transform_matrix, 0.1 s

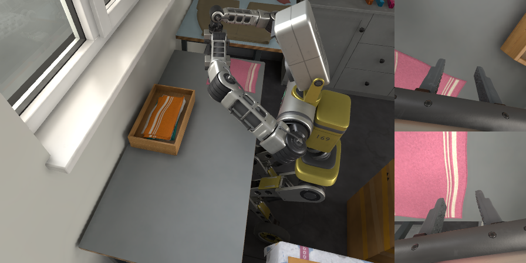R 507 -316 113, 0 0 -100, 92 39 0, 50. L 424 -119 114, -1 1 -100, 92 39 0, 50. Base. Camera 137 800 931, 24 -57 -78, -92 -38 0
right matrix: -0.386 0.922 0.001 0.507 0.922 0.386 0.000 -0.316 0.000 0.001 -1.000 0.113; gripper: 0.050
left matrix: -0.387 0.922 -0.005 0.424 0.922 0.387 0.005 -0.119 0.007 -0.003 -1.000 0.114; gripper: 0.050
base: 0.000 0.000 0.000

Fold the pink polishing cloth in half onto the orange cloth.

right matrix: -0.386 0.922 0.000 0.506 0.922 0.386 0.000 -0.316 0.000 0.001 -1.000 0.113
left matrix: -0.388 0.922 -0.004 0.424 0.922 0.388 0.005 -0.119 0.006 -0.002 -1.000 0.114
base: 0.000 0.000 -0.111
